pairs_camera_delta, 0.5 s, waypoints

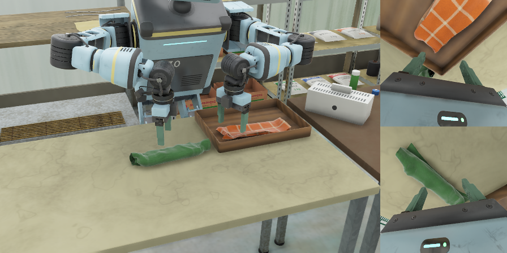R -83 25 1350, 1 87 49, 19 -48 86, 86. L 142 -9 1408, 0 87 49, 72 34 -60, 85. Base. Camera 757, 0 -87 -49

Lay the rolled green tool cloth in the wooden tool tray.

R: position x=-95 y=+38 z=-46 rotation rx=-0.2 ry=-26.0 rz=-14.6 | L: position x=-95 y=+35 z=-40 rotation rx=-0.1 ry=+23.9 rz=+13.7
